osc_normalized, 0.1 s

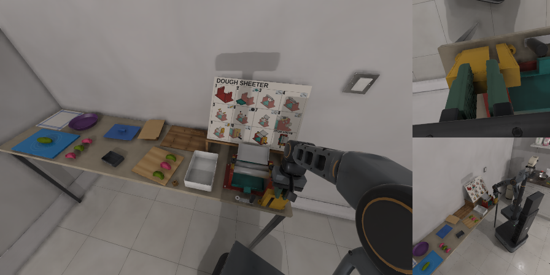R 380 121 127, -24 -8 -97, -34 94 1, 15. Base. Head 33 44. Camera 9 212 669, 60 39 -69, 55 -84 0

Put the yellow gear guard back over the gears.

[0.001, -0.013, 0.063, -0.003, -0.002, 0.028, 1.00, 0.000, 0.000, 0.000, 0.000, 0.000]
